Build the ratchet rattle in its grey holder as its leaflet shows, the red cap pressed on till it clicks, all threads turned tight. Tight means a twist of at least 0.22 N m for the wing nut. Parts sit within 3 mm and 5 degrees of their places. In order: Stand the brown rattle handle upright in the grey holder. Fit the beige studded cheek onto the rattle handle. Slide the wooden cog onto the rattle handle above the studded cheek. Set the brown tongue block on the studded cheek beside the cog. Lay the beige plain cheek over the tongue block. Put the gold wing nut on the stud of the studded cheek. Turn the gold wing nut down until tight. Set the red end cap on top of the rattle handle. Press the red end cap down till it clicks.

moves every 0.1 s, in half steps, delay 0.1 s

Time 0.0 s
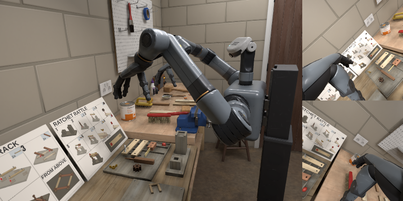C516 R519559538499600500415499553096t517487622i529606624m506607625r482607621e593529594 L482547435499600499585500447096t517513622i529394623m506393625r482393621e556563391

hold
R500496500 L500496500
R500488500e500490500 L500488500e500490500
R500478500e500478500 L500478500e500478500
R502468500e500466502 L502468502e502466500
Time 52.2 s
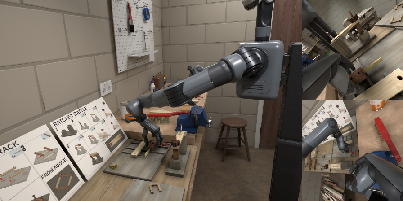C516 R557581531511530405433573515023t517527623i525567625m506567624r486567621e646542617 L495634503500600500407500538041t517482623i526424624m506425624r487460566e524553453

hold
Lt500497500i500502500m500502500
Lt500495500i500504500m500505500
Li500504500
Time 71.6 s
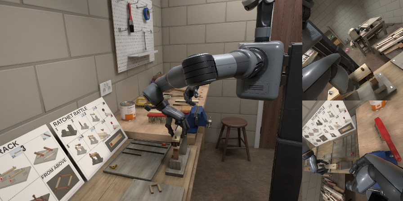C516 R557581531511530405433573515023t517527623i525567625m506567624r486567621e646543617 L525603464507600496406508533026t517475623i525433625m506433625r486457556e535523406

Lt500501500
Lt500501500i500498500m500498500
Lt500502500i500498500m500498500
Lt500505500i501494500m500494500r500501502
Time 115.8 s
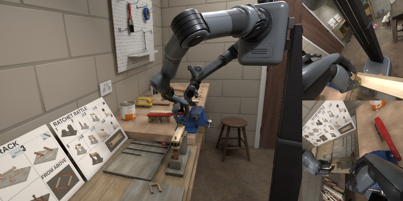C516 R557581531511530405433573515023t517527623i525567625m506567624r486567621e645524609 L531593487497600498416497445020t516471624i525435624m506435625r487460567e532490411

L498498498504406500500
L498500498502422502500
L498500498502438502500
L498500500502446500500
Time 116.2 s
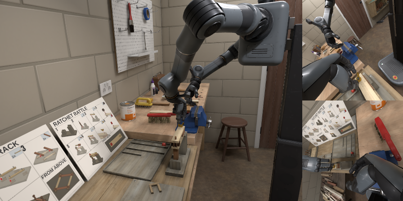C516 R557581531511530405433573515023t517527623i525567625m506567624r486567621e645524609 L531593486497600498461497408020t516471624i525435624m506435625r487460567e538485403

L500504500502450500500
L504508500504456500500
L506510499504460500500
L504510498502460500500
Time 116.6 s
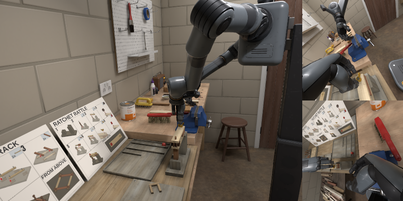C516 R557581531511530405433573515023t517527623i525567625m506567624r486567621e645524609 L531595487498600499493499400020t516471624i525435624m506435625r487460567e543487398

L500510498500484500500
L498510500500518502500
Re500500500 L494508505500538502500e465480531
L494510503500542500500
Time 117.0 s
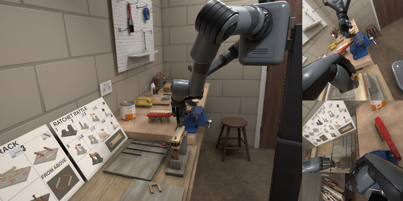C516 R557580531511530405433573515023t517527623i525567625m506567624r486567621e645523609 L531597486497600499488499401020t516471624i525435624m506435625r487460567e542488399

L500506500498546500500
L500500500498548500500
L504498500498548498500
L504498500498556498500
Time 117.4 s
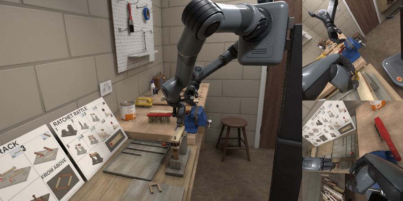C516 R557581531511530405433573515023t517527623i525567625m506567624r486567621e645524609 L531598486498600499455498410020t517472624i525434624m506435625r487460567e535486406

L502500502498570498500i500501500
L502500504498588498500
L502500504498606498500
L504500502498618498500t500499499e460534570
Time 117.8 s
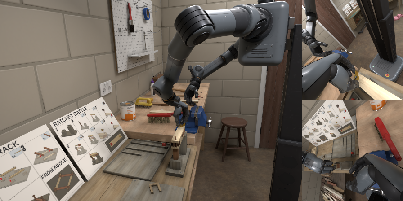C516 R557581531511530405433573515023t517527623i525567625m506567624r486567621e645523609 L532597487498600499411498454021t517472624i525434625m506435625r487460567e530493414

L504500500498622500500
L504500500498620500500i500501500
L504500498496620500500i500502500e473520575
L502502496496620500500
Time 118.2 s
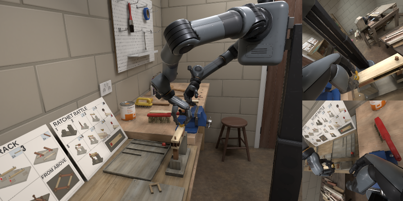C516 R557581531511530405433573515023t517527623i525567625m506567624r486567621e645523609 L532597487499600500408499540020t517472623i525435625m506435625r487460567e523499429

L502502496498622500500t499498500
L502502498498620500500e487502553
L502502496498618502500e487488553
L500502496498618502500
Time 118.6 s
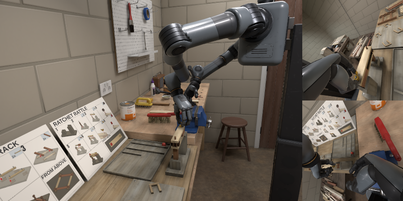C516 R557581531511530405433573515023t517527623i525567625m506567624r486567621e645524609 L533598487498600500473500596019t517471623i525436625m506435625r487460567e520499441

L500502496498620500500
L500500496498594498500
L502500498500546500500
Li500500499
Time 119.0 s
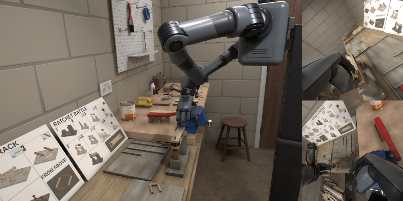C516 R557580531511530405433573515023t517527623i525567625m506567624r486567621e645524609 L533598486498600499537501593019t517471623i525436625m506435625r487460567e519497444

L500502500500500500500t500499500
hold
hold
L500490500500450502500
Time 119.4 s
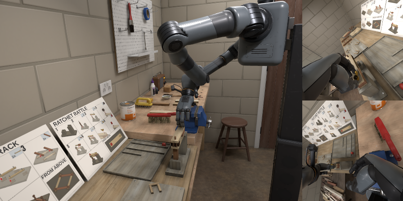C516 R557581531511530405433573515023t517527623i525567625m506567624r486567621e645524609 L533598486498600499537501593019t517471624i525435624m506435625r487460567e519497444

L500482502502402502500i500500501e501496488
L500480504502382500500
L498480504502380500500t500501500
L498486502502378500500
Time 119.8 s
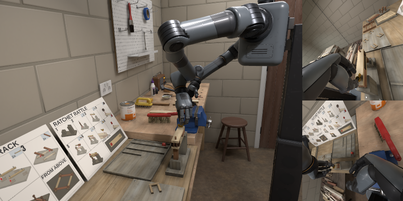C516 R557581531511530405433573515023t517527623i525567625m506567624r486567621e645524609 L533594487498600499461500592019t517471623i525435625m506435625r487460567e520497439

L498494502502378502500e511488449
L498498502502378500500
L498498502502378500500
L496498500502376500500
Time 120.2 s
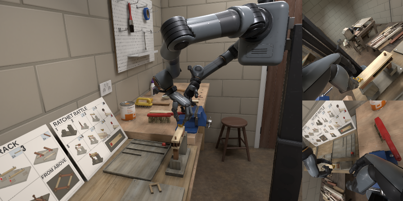C516 R557581531511530405433573515023t517527623i525567625m506567624r486567621e645523609 L532593487497600499404498527020t517471624i525435625m506435625r487460567e523494427

L496500500504378500500e533472425
L496500498504378502500
L496498498502380502500
L498498498502394500500
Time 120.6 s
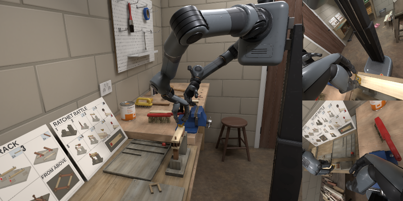C516 R557581531511530405433573515023t517527623i525567625m506567624r486567621e645524609 L531593487497600498418497443020t517472624i525435625m506435625r487460567e531488412

L498498498504410500500e534466457
L498500500504428502500
L498500500502444502500
L500500500502450500500
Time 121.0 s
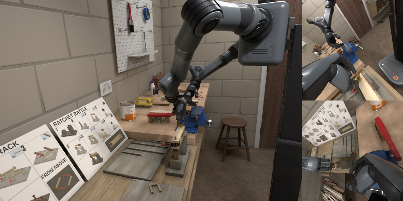C516 R557581531511530405433573515023t517527623i525567625m506567624r486567621e645524609 L531593486498600499460498408020t517472624i525435625m506435625r487460567e537483405

L502502500502454500500
L504506500502460500500e529522467
L504508500502462500500
L502510498502462500500
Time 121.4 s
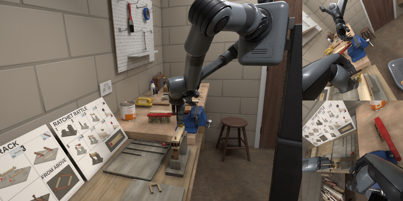C516 R557581531511530405433573515023t517527623i525567625m506567624r486567621e645524609 L531595486498600499491498400020t517472624i525435625m506435625r487460567e542486399

L502510498502472500500
L500510498500502502500
L496510502500528502500e470486523
Re502500500 L494510503500538500500e461476536
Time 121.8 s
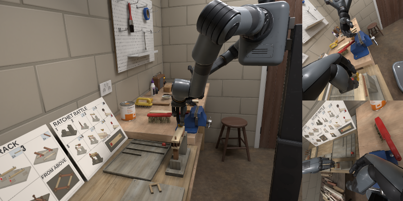C516 R557580531511530405433573515023t517527623i525567625m506567624r486567621e645524609 L531597486498600499493499400020t517472624i525435625m506435625r487460567e543489398

Re500500500 L496508502498542500500e461476540
L500502500498544500500
L502500500498546500500
L504498500498546498500
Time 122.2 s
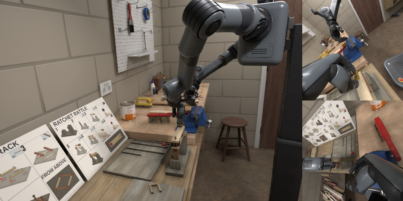C516 R557581531511530405433573515023t517527623i525567625m506567624r486567621e645524609 L531598486497600499462498408020t517472624i525435625m506435625r487460567e536485405

L502498502498558498500
L502500502500574498500
L502500504498594498500t500499500i500501499e466530547
L504500502498610500500
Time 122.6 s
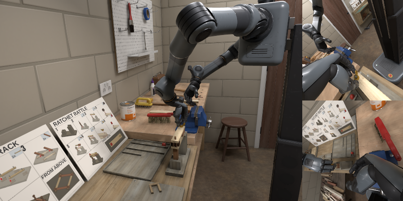C516 R557581531511530405433573515023t517527623i525567625m506567624r486567621e645524609 L531598487498600500420498440020t517472624i525435625m506435625r487460567e531490412

L504500502498618500500e460530572
L504500500496620498500
L504500498496620500500
L504500498496620500500t499499500e476520570
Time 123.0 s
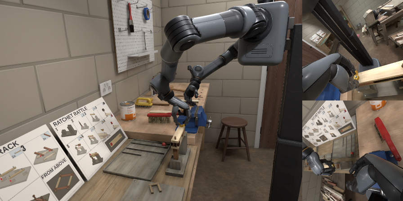C516 R557581531511530405433573515023t517527623i525567625m506567624r486567621e645523609 L532598487498600500403498523020t517472624i525435624m506435625r487460567e523497427

L502500498496620500500i500501500
L502502496498620500500e484506564
L502502496498620500500
L501502494498620500500t500498499e490492547
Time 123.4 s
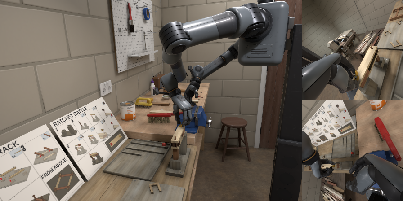C516 R557581531511530405433573515023t517527623i525567625m506567624r486567621e645524609 L532598487498600500458499591020t517472624i525435624m506435625r487460567e520498440

L501502494498618500500
L499500494498616500500
L500494498498548500500
L502486500500452500500t500498500e499492494
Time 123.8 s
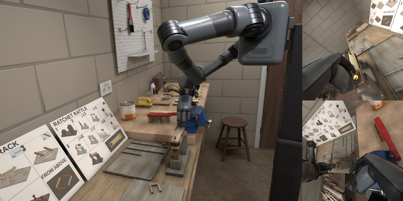C516 R557581531511530405433573515023t517527623i525567625m506567624r486567621e645523609 L533597486498600499524501597020t517472623i525435624m506435625r487460567e519496445

L500482502502396502500t500498500e502494478
L499480506502380502500t500499500e507502461
L500486504502376500500t500501500
L500492502502378500500
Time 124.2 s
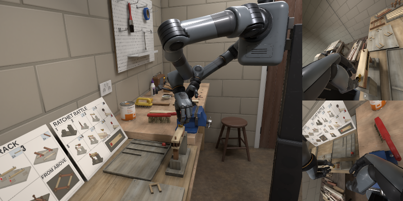C516 R557581531511530405433573515023t517527623i525567625m506567624r486567621e645523609 L532594487497600499447499585018t517470623i525436624m506435625r487460567e520496438

L498498502502378500500
L498498502504376500500e520484434
L496498500504376502500
L496498500502376502500
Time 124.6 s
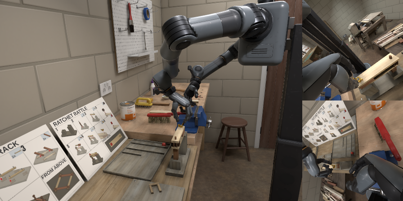C516 R557581531511530405433573515023t517527623i525567625m506567624r486567621e645523609 L532593487497600499401497512019t517471623i525436624m506435625r487460567e524493424

L496500500502378500500
L496500498504378500500e540462430
L498498498504388500500
L498498498504402502500
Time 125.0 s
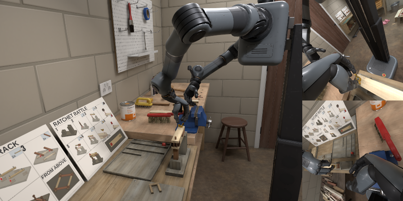C516 R557581531511530405433573515023t517527623i525567625m506567624r486567621e645523609 L531593487498600499426497433019t517471623i525436624m506435625r487460567e532486410

L498500498502420502500
L498500500502438500500
L498500500502446500500
L498502498502452500500
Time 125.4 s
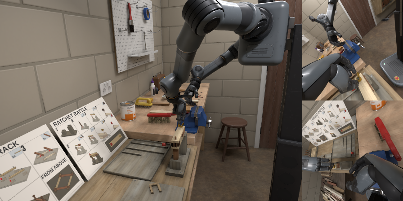C516 R557581531511530405433573515023t517527623i525567625m506567624r486567621e645523609 L531594486498600498467497406019t517471623i525436624m506435625r487460567e537483404

L502504500504458500500e529516467
L504508500504460500500
L504510498502460500500
L502508498502464500500e532536473
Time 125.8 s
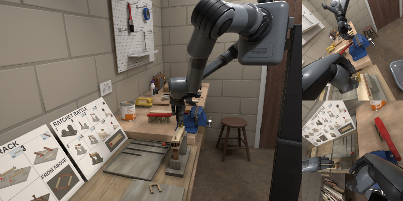C516 R557581531511530405433573515023t517527623i525567625m506567624r486567621e645523609 L531595486498600499497499400019t517471623i525436624m506435625r487460567e544488397

L500506498500478502500
hold
hold
hold
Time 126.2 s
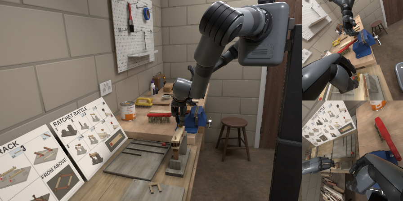C516 R557580531511530405433573515023t517527623i525567625m506567624r486567621e645524610 L531596486498600499507499400019t517471623i525436624m506435625r487460567e546491395

L500504500500516500500
L500508500500532500500e464478529
Re500498498 L496508500500540500500e461474536
Re502500500 L496510502500540500500t500499500i500502500m500502500e461476538
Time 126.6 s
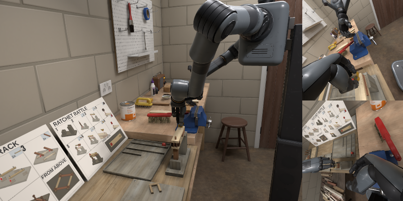C516 R557580531511530405433573515023t517527623i525567625m506567624r486567621e645523609 L531597486498600499488499401019t517471623i525436624m506435625r487460567e541487400

Re498502500 L500506500498540500500t500498500i500501500m500501500e465482537
L500500500498542500500t501489497i500505499m500505498r500499498
L504500500498544498500t502480494i499509497m500509496r500500497e483508518
L504498502498548498500t502477492i499512496m500510496
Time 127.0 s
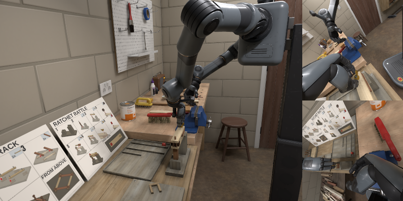C516 R557581531511530405433573515023t517527623i525567625m506567624r486567621e645524609 L531598486497600499458498409009t518465622i525438624m506440623r487459565e535485406

L504498502498564498500t501485494m500506497r500500497
L502498502498580500500t501491497i499508498m500503499r500500497
L502500504498600498500t501495499i499506499m500500501r500500497
L502500504498614498500t501498500i500504499m500498502r500500497e460532566
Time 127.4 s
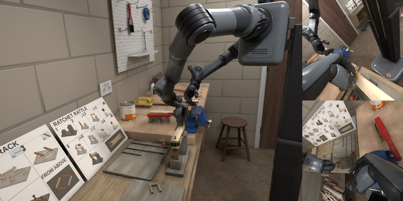C516 R557581531511530405433573515023t517527623i525567625m506567624r486567621e645523609 L531598486497600500416498446000t517458620i525441624m506446621r487460562e530492413

L504500502498620498500t501500500i500504499m500498502r500500497
L504500500496622500500t500501501i500503500m500498502
L504502498496620500500t499502501i500502500m500498502r500499498e471524577
L504502498496622500500t499503501i500501500
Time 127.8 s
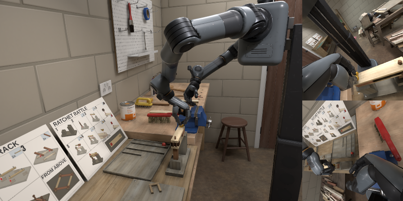C516 R557581531511530405433573515023t517527623i525567625m506567624r486567621e645523609 L532598487498600500405498531001t518460622i525441624m506444623r487460559e523497428

L502502496496620500500t499503501r500499501
L502502496498620500500t499503501m500499500r500500503e487508557
L500504498498620500500t499503501r500500504e487494555
L500504498498620500500i500500501
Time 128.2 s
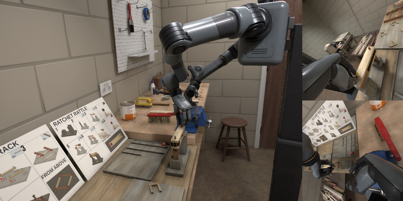C516 R557581531511530405433573515023t517527623i525567625m506567624r486567621e645523609 L532598486499600500464500593004t518463622i525441624m506443624r487459561e520498441

L500504496498622500500m500499501r500500503e493490533
L502502498498600500500i500500499r500500501
L502494500500512502500t499500500i500501499m500501500r500500499
L502486502502426502500t499500500i500500499m500500499
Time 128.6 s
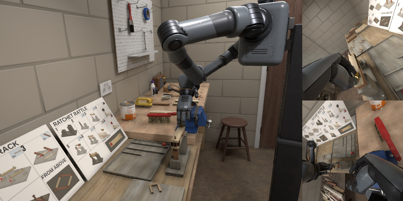C516 R557581531511530405433573515023t517527623i525567625m506567624r486567621e645524609 L533597486498600499520502598006t518464623i525440624m506442625r487459563e519496445

L500482504502386502500t500501500i500499500m500499499
L500482504502380502500t500505500i500495500m500494500r500500501
L498488502502380502500t500506500r500501503e508488455
L498496502502378502500t499506501m500495501r500501504e511488449
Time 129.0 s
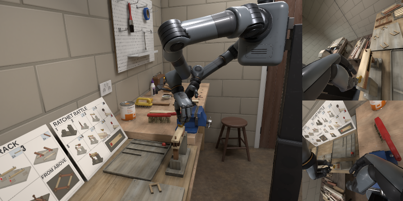C516 R557581531511530405433573515023t517527623i525567625m506567624r486567621e645523609 L532594487498600499440499580013t518467623i525437624m506438624r487459563e520495437

L498500502502376502500
L496500500502378502500r500500502
L496500498502380502500e528478427
L496500498504378502500r500500501
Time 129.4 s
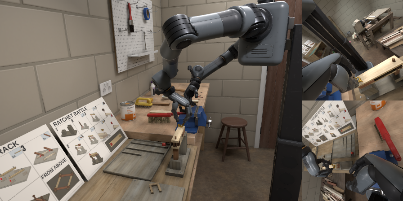C516 R557581531511530405433573515023t517527623i525567625m506567624r486567621e645523609 L532593487498600499400498503019t517471624i525436624m506436625r487460566e524493423

L496500498504378502500
L496500496502382500500e540464432
L498500496502396500500
L498500498502410502500
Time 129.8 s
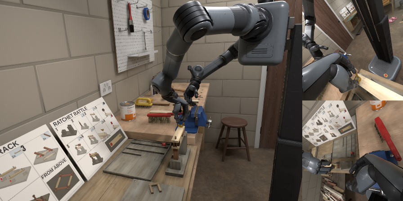C516 R557580531511530405433573515023t517527623i525567625m506567624r486567621e645523609 L531593486498600498431498428019t517471624i525436624m506436625r487460566e532485409

L500502498502430502500
L500502498502446502500
L500500500502452502500
L502502500502456502500
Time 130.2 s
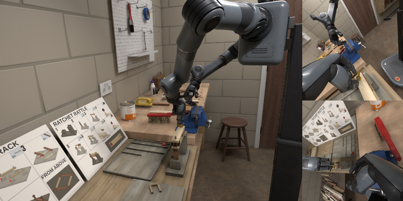C516 R557581531511530405433573515023t517527623i525567625m506567624r486567621e645523609 L530594486498600498469497405019t517471624i525436624m506436625r487460566e537482404

L504506500504460500500
L504508500504464500500e533534465
L504508498502466500500e539546464
Re502502500 L502510498500470500500e535540469
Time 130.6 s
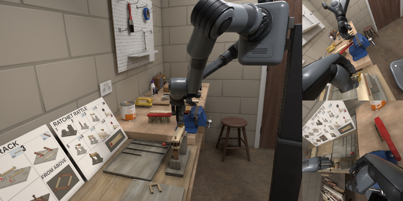C516 R557581531511530405433573515023t517527623i525567625m506567624r486567621e645524609 L531595486498600499497499400019t517471624i525436624m506436625r487460566e544488397

L500510500500494500500
L498510502502524502500
Re500500500 L496510502500538502500e461474536
Re500500500 L494510501498540500500t500497500i500502500m500502500e459474540
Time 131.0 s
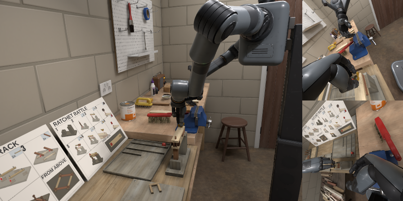C516 R557581531511530405433573515023t517527623i525567625m506567624r486567621e645524609 L531597486497600499487499401019t517471624i525436624m506436625r487460566e541488400

Re500500500 L498504500498542500500t500495499i500501500m500502499e465482537
L502500500498544500500t500499500i500499500m500501500
L506498499498544498500t500498499i500501500m500501500
L504498502500552498500t500494498i500503499m500502499r500500499
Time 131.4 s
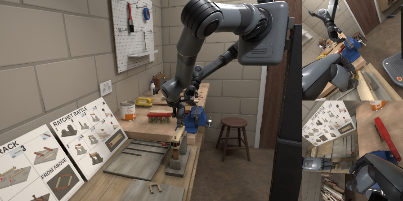C516 R557581531511530405433573515023t517527623i525567625m506567624r486567621e645524609 L531598486497600499457498410016t517469624i525435625m506437624r487460566e535486406

L504498502500566498500t500489497i499506498m500505498r500500497
L504500504498584498500t500492498i500506499m500504499
L502500504498602500500t500493498r500500497
L504500502498612500500i500506499m500501500r500500497
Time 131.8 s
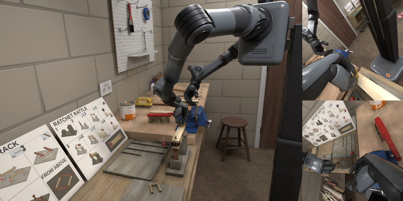C516 R557581531511530405433573515023t517527623i525567625m506567624r486567621e645524609 L531598487498600500413498450010t518465623i525436625m506442623r487460563e530492414

L506500499496614498500i500505498
L506500497496616498500r500500497e467526575
L504500496496616500500t499495499i500504499r500500497
L504500496496616500500t498496499m500499500
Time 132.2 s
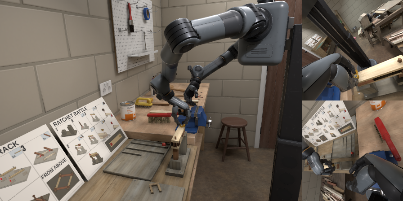C516 R557581531511530405433573515023t517527623i525567625m506567624r486567621e645524609 L532598487498600500405498532011t519466623i525435625m506442623r487460560e523498428

L503502494496616500500t497495499r500499498e482510564
L501502492498592500500t496494499
L497502492498548500500t494494499
L495502490t496494498i500504499r500499499
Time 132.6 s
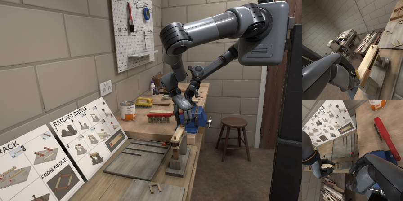C516 R558581531511530405433573515023t517527623i525567625m506567624r486567621e645524609 L533598488498600500441499581014t522468624i525436625m506441623r487459558e521500438

Lm500499501r500499500
L495502492t495496498r500500502
Lt495496499
L497504492500516502500t495493498i500504499m500501500
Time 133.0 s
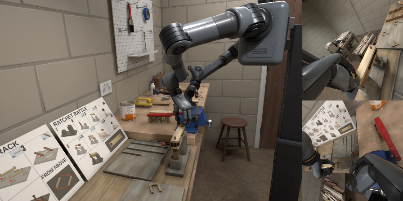C516 R557581531511530405433573515023t517527623i525567625m506567624r486567621e645524609 L533598487498600499442500581015t522470624i525436625m506440624r487458559e520500438

L497504492500544500500t496491498
L497504492498564500500i500504499r500499499
L497504492498572500500r500499498
L495504492498558500500
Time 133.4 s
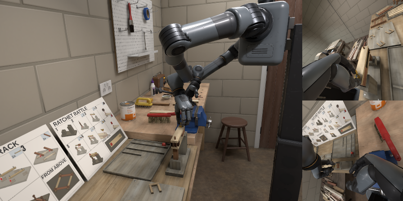C516 R558581531511530405433573515023t517527623i525567625m506567624r486567621e645524609 L533598487499600499478500597015t525470624i525436625m506441624r487458559e520500441

L493502495500530502500t493492498
hold
Lt491492498i500503499r500500501
Lm500499500
